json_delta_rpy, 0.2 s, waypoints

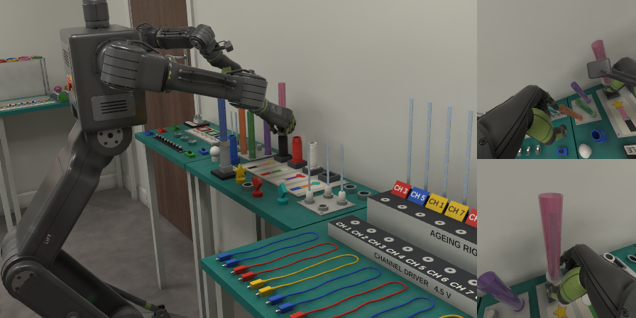R 596 114 863, 28 50 -82, 87 -49 0, 21, tips 14 21 124, 16 72 125, 6 43 71, -10 40 64, -21 39 57. L 473 239 985, 0 0 -100, -92 -39 0, 20, tips 15 -22 124, 15 -72 125, 6 -43 74, -10 -40 66, -21 -39 59. Base. Camera -183 -1518 1352, 34 89 -31, 93 -37 -6

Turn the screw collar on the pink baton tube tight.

{"right": {"position": {"x": 0.0, "y": 0.0, "z": -0.3}, "rotation": {"roll": -0.1, "pitch": 0.1, "yaw": 9.5}, "grip": 0.25, "thumb": {"thumb_x": 1.0, "thumb_y": -2.0, "thumb_z": 0.0}, "index": {"index_x": -0.8, "index_y": 1.8, "index_z": 0.0}, "middle": {"middle_x": 0.0, "middle_y": 0.0, "middle_z": 3.0}, "ring": {"ring_x": 0.0, "ring_y": 0.0, "ring_z": 1.8}, "little": {"little_x": 0.0, "little_y": 0.0, "little_z": 2.0}}, "left": {"position": {"x": -0.2, "y": 0.7, "z": -0.1}, "grip": 0.22, "thumb": {"thumb_x": -0.3, "thumb_y": -0.4, "thumb_z": 0.0}, "index": {"index_x": -0.1, "index_y": 0.9, "index_z": -0.1}, "middle": {"middle_x": -0.1, "middle_y": -0.2, "middle_z": 0.3}, "ring": {"ring_x": 0.0, "ring_y": 0.0, "ring_z": 0.1}, "little": {"little_x": -0.5, "little_y": 0.8, "little_z": -0.5}}}
